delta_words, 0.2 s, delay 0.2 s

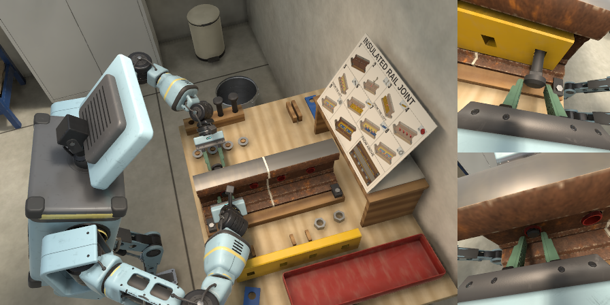R -156 1217 720, -19 58 79, 97 0 23, 30. L -192 1221 868, 19 65 -74, -97 -1 -25, 43. Base. Camera 1316, -9 79 60, 99 12 0

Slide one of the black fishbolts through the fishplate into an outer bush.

R right 0 L right 2 up 3 near 7 tipaway 2 close 16 B500500500
